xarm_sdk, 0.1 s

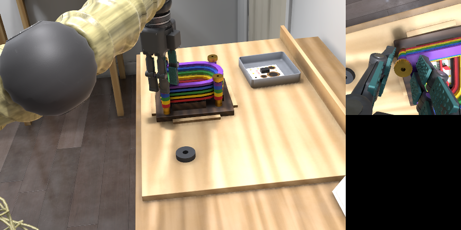R 629 -231 123, 0 -1 -100, 79 61 0, 36. Camera 277 -1131 640, 32 78 -54, 90 -42 -8
arm.set_servo_cartesian([628.9, -231.2, 122.8, -179.8, 0.6, 127.9])
arm.set_gripper_position(271)

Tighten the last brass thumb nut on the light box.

arm.set_servo_cartesian([629.4, -230.8, 122.5, -179.7, 0.1, 154.9])
